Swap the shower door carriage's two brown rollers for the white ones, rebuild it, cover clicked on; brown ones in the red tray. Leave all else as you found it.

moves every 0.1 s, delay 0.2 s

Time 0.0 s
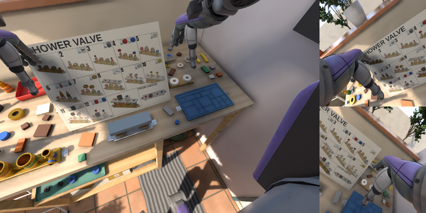C556 R517561339500600500459500591096t515488623i521606624m504606625r487607622e592484291 L419557313500600500541500409096t515512623i521394624m504394625r487393622e386539236 E475556

hold
E510498
E535494
E564488
E584484
E584484
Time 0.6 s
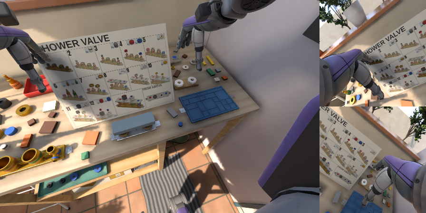C555 R534562334500600500475500597096t515488623i521606624m504606625r487607622e600484274 L434558325500600500525500403096t515512623i521394624m504394625r487393622e388540254 E485554

E562489
hold
hold
hold
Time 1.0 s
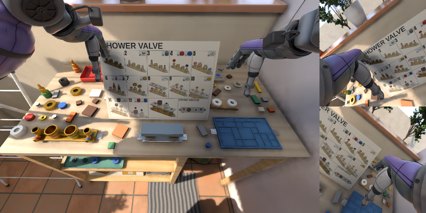C552 R559563321500600500500500600096t515488623i521606624m504606625r487607622e608485247 L459559337500600500500500400096t515512623i521394624m504394625r487393622e398541280 E499552

hold
hold
hold
L495501489
L489503477
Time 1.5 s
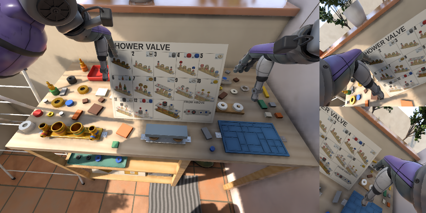C552 R561563320500600500501500600096t515488623i521606624m504606625r487607622e608485245 L461559337500600500499500400096t515512623i521394624m504394625r487393622e398541281 E500552

L480507468
L472512465
L464518471
L459522480
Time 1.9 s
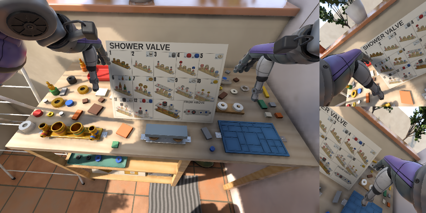C552 R561563320500600500501500600096t515488623i521606624m504606625r487607622e608485245 L452562325500600501499501400096t515512623i521394624m504394625r487393622e388542270 E500552

L456525486
L457525490
L466519493
L476513495
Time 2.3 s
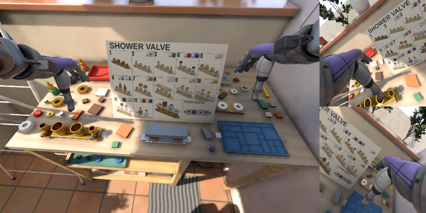C552 R561563320500600500501500600096t515488623i521606624m504606625r487607622e609485245 L434573318500600500499500400096t515512623i521394624m504394625r487393622e376537247 E500552

L487507497
hold
hold
hold
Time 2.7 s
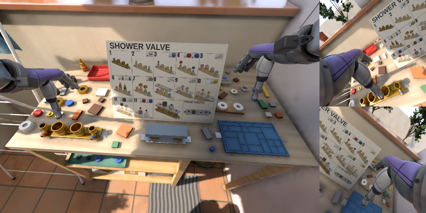C552 R561563320500600500501500600096t515488623i521606624m504606625r487607622e608485245 L428576317500600500499500400096t515512623i521394624m504394625r487393622e373533239 E500552

B500501498
B499505494
B498511487
B497517480
B496522474
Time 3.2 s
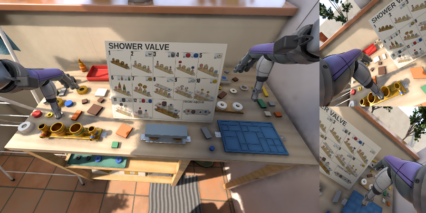C552 R560563320500600500501500600096t515488623i521606624m504606625r487607622e609485246 L428576317500600500499500400096t515512623i521394624m504394625r487393622e373533238 E500552

B495527468
B494530464
B494533460
B494535457
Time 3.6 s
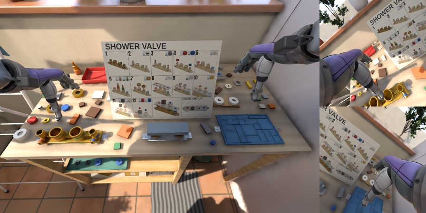C552 R560563320500600500501500600096t515488623i521606624m504606625r487607622e608485245 L428576317500600500499500400096t515512623i521394624m504394625r487393622e373533239 E500552

B494536457
B494536457
B494535458
B495533460
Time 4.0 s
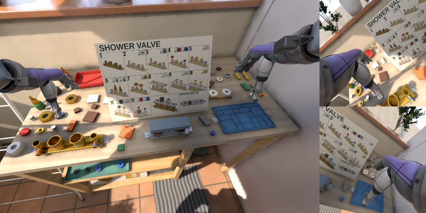C552 R561563320500600500501500600096t515488623i521606624m504606625r487607622e608485245 L428576317500600500499500400096t515512623i521394624m504394625r487393622e373533239 E500552

B495531463
B495527467
B496523472
B497517479
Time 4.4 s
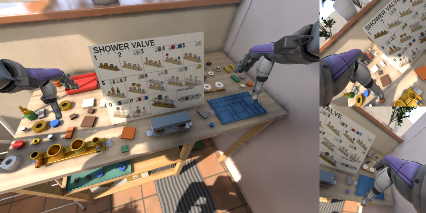C552 R561563320500600500501500600096t515488623i521606624m504606625r487607622e609485245 L428576317500600500499500400096t515512623i521394624m504394625r487393622e373533239 E500552

B498512485
B499506492
hold
hold
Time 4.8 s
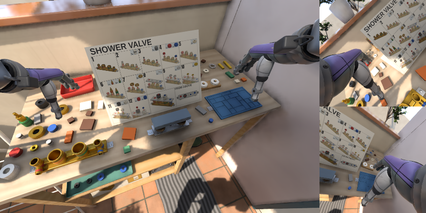C552 R561563320500600500501500600096t515488623i521606624m504606625r487607622e609485245 L428576317500600500499500400096t515512623i521394624m504394625r487393622e373533239 E500552

hold
hold
hold
hold
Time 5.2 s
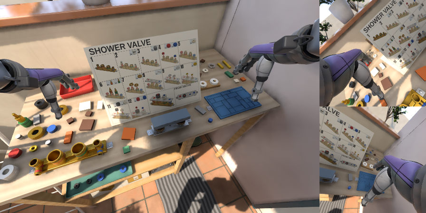C552 R561563320500600500501500600096t515488623i521606624m504606625r487607622e608485245 L428576317500600500499500400096t515512623i521394624m504394625r487393622e373533239 E500552

Ri501500500r500492501
Ri502500500m501500500r500462496
Rm502500500r502437471
Ri502500500m502500500r502445450
Rr503471453
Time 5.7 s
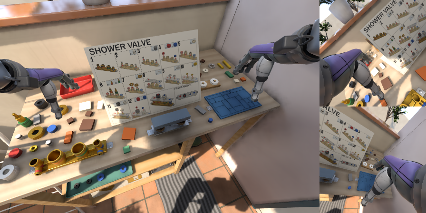C552 R561563320500600500501500600096t515488623i522605624m504606625r487582621e608485245 L428576317500600500499500400096t515512623i521394624m504394625r487393622e373533239 E500552

Rr501495471
Rr500500490
Rr500501495
R501500500r500500498
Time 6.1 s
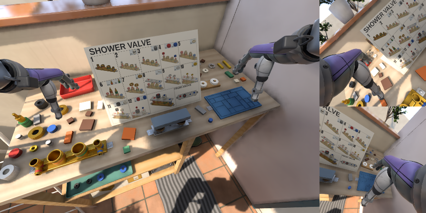C552 R561563320500600500501500600096t515488623i524605624m506606625r490540569e608485245 L428576317500600500499500400096t515512623i521394624m504394625r487393622e373533239 E500552

R505500500500501500500
R512500500501503500500
R519501499501506501500
R526503497501508501500
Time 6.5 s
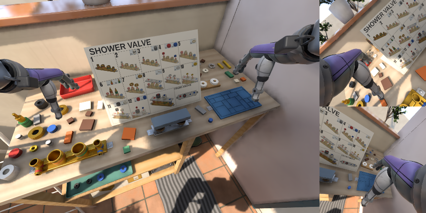C552 R562563320500600500502500600096t515488623i524605624m506606625r490540566e610486243 L428576317500600500499500400096t515512623i521394624m504394625r487393622e373533239 E500552

R531505496501509501500
R532509495501510502500
R531514493501510504500e519534478
R527519491500509504500e519543479
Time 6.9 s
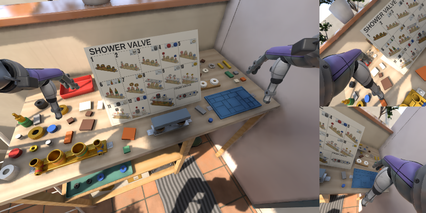C552 R574564319498600502514498599096t515488623i524605624m506606625r490540566e616495235 L428576317500600500499500400096t515512623i521394624m504394625r487393622e373533239 E500552

R520526491499508505500e516549484
R509532493498507506500e512552491
R496535495497504507500e508557497
R482537498496500507500e503560506
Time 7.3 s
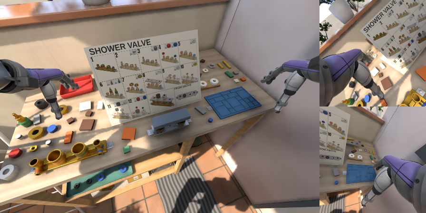C552 R583576315489599502528501596096t515488623i524605624m506606625r490540566e623515228 L428576317500600500499500400096t515512623i521394624m504394625r487393622e373533239 E500552

R467536502496496506500e497561517
R454532505497493505500e490558526
R443526507498490504500e484552534
R437520508499487502500e479544540
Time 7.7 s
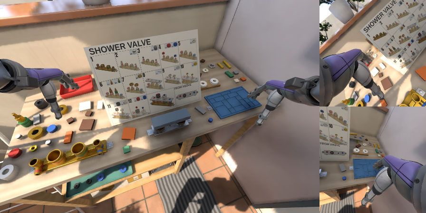C552 R573589315480598497525508596096t515488623i524605624m506606625r490540566e622540234 L428576317500600500499500400096t515512623i521394624m504394625r487393622e373533239 E500552

R433513508500485500500e474536545
R432506506501483498500e471526547
R435501503503483496500e469517546
R441497501504484495500e469510543
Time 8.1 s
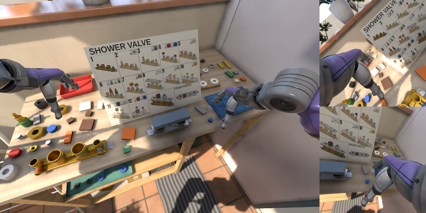C552 R545597319480598491505510599096t515488623i524605624m506606625r490540566e611557253 L428576317500600500499500400096t515512623i521394624m504394625r487393622e373533239 E500552

R448495499504485494500e470503539
R455494497505486494500e472499534
R463493497505487494500e475496529
R471494497505489494500e479495523
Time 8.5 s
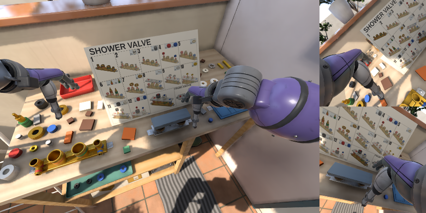C552 R521596319490599493482505598096t515488623i524605624m506606625r490540566e598559271 L428576317500600500499500400096t515512623i521394624m504394625r487393622e373533239 E500552

R479496498504492495500e484495517
R486497498503495497500e489496511
R493498499
R498499499
